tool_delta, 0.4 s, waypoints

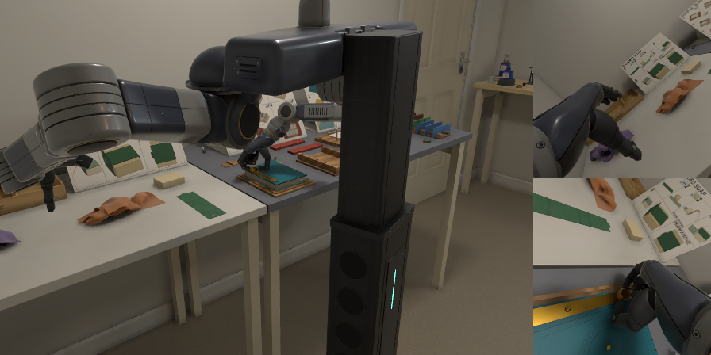R -53 546 1404, -5 100 1, -100 -5 4, 15, tips 17 26 106, 17 68 108, 6 43 74, -10 41 65, -21 39 59. L -479 360 873, -20 84 51, 30 55 -78, 96, tips 15 12 123, 21 -106 124, 4 -106 125, -13 -107 122, -28 -104 102. Base. Camera 583, -1 38 93, 100 2 0

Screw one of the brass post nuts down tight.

R501502500499504419501i500500500m500500500r500500501l500500501 L500500500t500500500 B500500500
